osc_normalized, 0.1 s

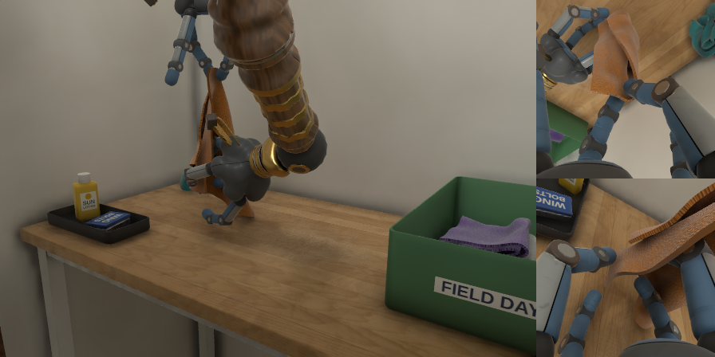R 524 95 104, 24 90 -37, 92 -33 -21, 40, tips 0 -29 179, 35 0 179, 0 30 179, -65 0 179. L 558 91 327, 12 1 -99, 0 100 0, 2, tips 0 10 179, 129 0 171, 0 -12 181, -116 0 177. Base. Camera -181 -481 339, 83 50 -25, 52 -86 0

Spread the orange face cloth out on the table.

[0.000, 0.000, 0.000, 0.000, 0.000, 0.000, 0.60, 0.000, 0.000, 0.000, 0.000, 0.000, 0.000, 0.000, 0.000, 0.000, 0.000, 0.000, 0.000, 0.000, 0.000, 0.000, 0.000, 0.000, 0.000, 1.00, 0.000, 0.000, 0.000, 0.000, 0.000, 0.000, 0.000, 0.000, 0.000, 0.000, 0.000, 0.000, 0.000, 0.000, 0.000]
